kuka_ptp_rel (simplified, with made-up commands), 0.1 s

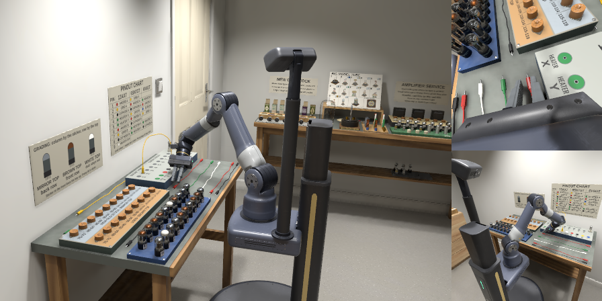R joints 31 43 82 37 83 45, 476 -95 38, 1 70 -72, 100 -1 -1, 18. Torso joints 378. Base. Camera -168 1675 767, 21 -93 -29, -97 -23 3

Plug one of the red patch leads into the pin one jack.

PTP_REL {A1 -0.18, A2 0.61, A3 0.13, A4 0.16, A5 -0.67, A6 -0.34}
